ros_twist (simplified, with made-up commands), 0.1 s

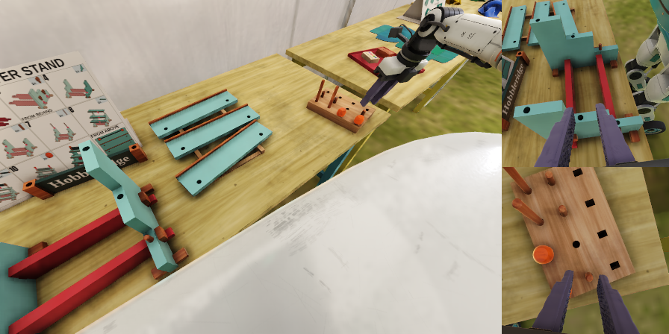R 405 -726 105, 20 -5 -98, -27 -96 -1, 34. L 374 450 290, 8 -68 -73, -99 -11 0, 30. Base. Head -31 55. Camera 132 -38 518, 49 -30 -82, -52 -85 0

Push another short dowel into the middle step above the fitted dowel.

right_twist: {linear: {x: 0.002, y: -0.011, z: 0.000}, angular: {x: 0.00, y: 0.00, z: 0.00}}
right_gripper: {position: 0.034}
left_twist: {linear: {x: 0.000, y: 0.000, z: 0.000}, angular: {x: 0.00, y: 0.00, z: 0.00}}
left_gripper: {position: 0.030}
cmd_vel: {linear: {x: 0.000, y: 0.000}, angular: {z: 0.00}}
head: {pan: 0.00, tilt: 0.00}
